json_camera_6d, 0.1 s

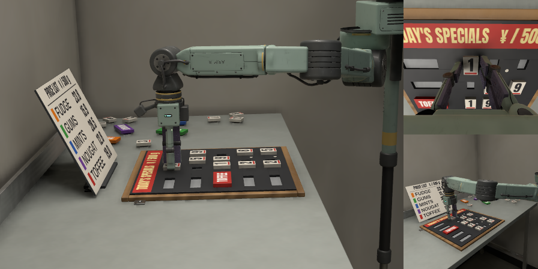R -75 62 1668, 3 97 23, 2 -23 97, 39. Base. Camera 485, -4 -97 -23
{"arm": {"position": [-0.075, 0.062, 1.668], "rotation": [-0.999, 0.027, 0.026, 0.019, -0.233, 0.972], "gripper": 0.039}, "base": [0.000, 0.000, 0.000]}

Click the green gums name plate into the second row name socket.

{"arm": {"position": [-0.075, 0.057, 1.666], "rotation": [-0.999, 0.029, 0.028, 0.020, -0.234, 0.972], "gripper": 0.046}, "base": [0.000, 0.000, 0.000]}
